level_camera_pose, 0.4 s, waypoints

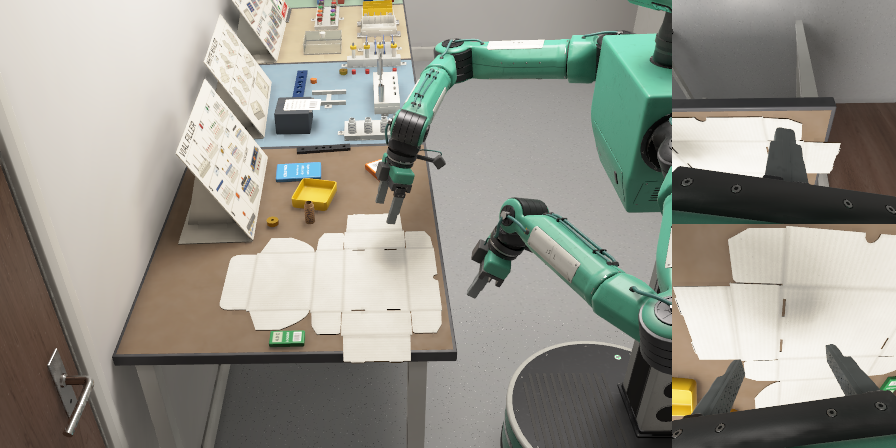R 72 958 1407, -27 96 -12, 21 -6 -98, 90. L 237 979 1124, -39 92 6, -24 -3 -97, 0. Base. Camera 1075, -3 58 82, 100 5 0
R518739602473596488521494402090 L559745531461592506476497403000 B500500500

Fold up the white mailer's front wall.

R508750584499600501497501400090 L566757556450586501497500400001
